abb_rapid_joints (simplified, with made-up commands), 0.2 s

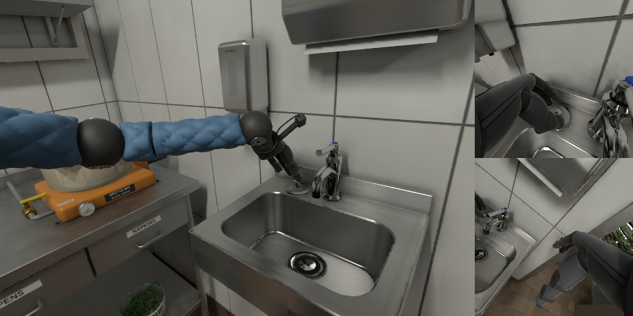R joints 85 38 -57 100 57 -98 50, 563 -199 1253, 0 0 -100, 100 0 0, 96, tips 17 -13 122, 29 106 124, 6 107 125, -18 107 121. L joints 68 18 -69 62 24 -64 105, 727 146 1028, 36 -35 -87, -71 -70 -1, 34, tips 17 -21 124, 26 -72 124, 6 -72 124, -13 -40 67. Torso joints 473. Camera 172 -172 1316, 68 64 -35, 66 -75 -8
T_ROB_R: MoveAbsJ [85.0,37.5,-56.6,100.4,57.3,-98.2,50.2], v10, fine, tool0;
T_ROB_R: g_MoveTo 96.0;
T_ROB_R: Set_thumb [16.8,-12.7,121.9];
T_ROB_R: Set_index [29.1,105.9,123.5];
T_ROB_R: Set_middle [5.6,107.0,124.6];
T_ROB_R: Set_ring [-18.0,106.8,121.1];
T_ROB_L: MoveAbsJ [67.9,17.6,-68.9,62.4,23.7,-63.7,104.7], v10, fine, tool0;
T_ROB_L: g_MoveTo 34.2;
T_ROB_L: Set_thumb [17.0,-21.3,123.5];
T_ROB_L: Set_index [25.8,-72.0,124.4];
T_ROB_L: Set_middle [5.6,-72.0,124.4];
T_ROB_L: Set_ring [-13.1,-40.3,66.6];
Set_torso [473.3];

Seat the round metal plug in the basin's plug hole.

T_ROB_L: MoveAbsJ [66.7,16.0,-69.0,58.5,22.5,-60.7,104.7], v150, fine, tool0;
T_ROB_L: g_MoveTo 29.6;
T_ROB_L: Set_thumb [17.0,-24.8,123.5];
T_ROB_L: Set_index [25.8,-71.2,124.6];
T_ROB_L: Set_middle [5.6,-70.9,124.4];
T_ROB_L: Set_ring [-13.1,-40.4,67.3];
